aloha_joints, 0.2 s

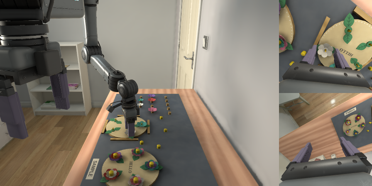R joints -24 102 9 126 -71 0 130, 326 -430 374, 0 0 -100, 0 100 0, 94. L joints -7 3 -37 86 8 -79 62, 306 47 43, 0 0 -100, -55 84 0, 58. Torso joints 747. Base. Camera 580 -662 530, -28 89 -37, 96 29 -1
[-0.123, 0.060, -0.642, 1.506, 0.147, -1.372, 1.077, 0.62, -0.415, 1.781, 0.161, 2.202, -1.247, 0.004, 2.264, 1.00, 0.747, 0.000, 0.000, 0.000]

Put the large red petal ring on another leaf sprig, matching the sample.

[-0.127, 0.068, -0.644, 1.543, 0.151, -1.401, 1.075, 0.62, -0.415, 1.781, 0.161, 2.202, -1.247, 0.004, 2.264, 1.00, 0.747, 0.000, 0.000, 0.000]
